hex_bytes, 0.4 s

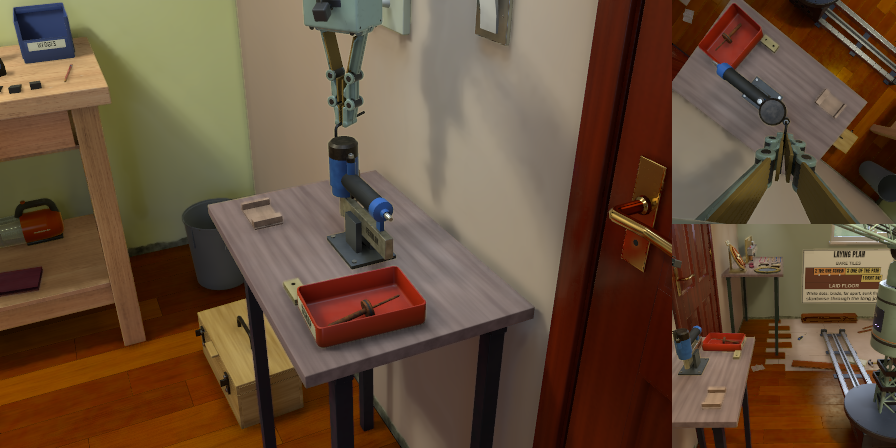R 5 447 1239, 0 100 0, -80 0 60, 3. Base. Camera 672, -2 48 88, 100 3 0

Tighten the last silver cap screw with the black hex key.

83E720809802820F15FFF800800800
